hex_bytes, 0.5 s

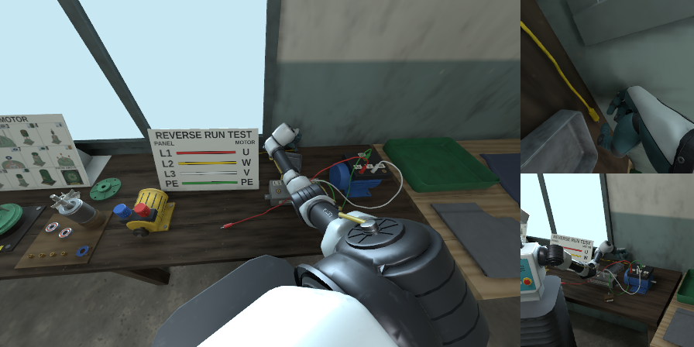R 195 607 670, 57 82 4, -8 1 100, 8, tips 18 31 106, 18 64 108, 7 43 74, -10 41 66, -21 39 60. Base. Head -33 49. Camera 1442, 1 78 63, 100 -2 0

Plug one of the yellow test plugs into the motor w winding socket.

8F987395F8067FD80BE98800800800800800800800800800800800800800800800800800800800800
